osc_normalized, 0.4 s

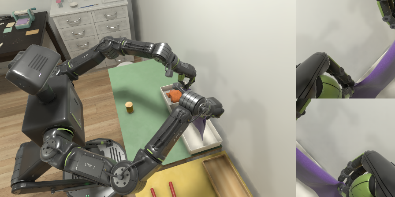R 638 -253 1011, 9 3 -100, 96 26 10, 0, tips 17 37 123, 23 52 124, 4 45 124, -10 43 56, -22 41 51. L 636 -74 1012, 9 -3 -100, -96 26 -9, 0, tips 16 -35 124, 23 -46 124, 7 -45 125, -10 -43 56, -22 -42 51. Base. Camera 315 -593 1619, 15 63 -76, 96 -29 -5

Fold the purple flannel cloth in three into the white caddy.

[0.282, -0.006, -0.217, 0.024, -0.089, -0.001, 1.00, 0.000, 0.000, 0.000, 0.000, 0.000, 0.000, 0.000, 0.000, 0.000, 0.000, 0.000, 0.000, 0.000, 0.000, 0.000, 0.279, -0.003, -0.218, -0.023, -0.090, -0.003, 1.00, 0.000, 0.000, 0.000, 0.000, 0.000, 0.000, 0.000, 0.000, 0.000, 0.000, 0.000, 0.000, 0.000, 0.000, 0.000, 0.000, 0.000, 0.000]
